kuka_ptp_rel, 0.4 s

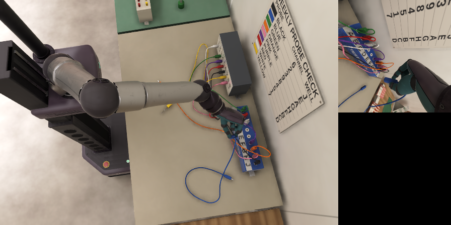R joints 49 57 47 90 60 -45 -131, 645 -287 224, 0 -68 -73, 100 -1 0, 1, tips 15 36 124, 16 59 125, 6 45 62, -10 42 56, -22 42 51. Torso joints 840. Base. Camera 422 -490 1168, 0 33 -94, 99 -14 -5

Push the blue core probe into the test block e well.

PTP_REL {A1 -7.18, A2 7.73, A3 -2.19, A4 -12.35, A5 -5.05, A6 4.58, A7 -5.70}
GRIP(0.0)
